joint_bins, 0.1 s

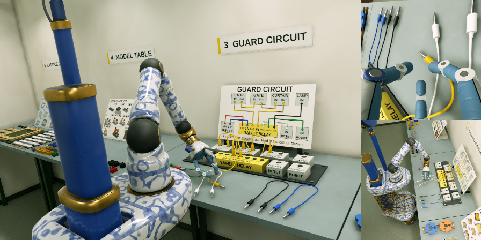R joints -36 50 -16 110 -29 57 -29, 405 -11 797, -19 -72 -67, 16 65 -74, 30, tips 0 -23 147, 20 11 147, -20 11 146. Torso joints 500. Base. Camera -553 -697 1322, 73 64 -24, 63 -77 -12

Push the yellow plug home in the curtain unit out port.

128 129 128 128 128 128 128 54 128 128 128 128 128 128 128 128 128 128 128 128 128
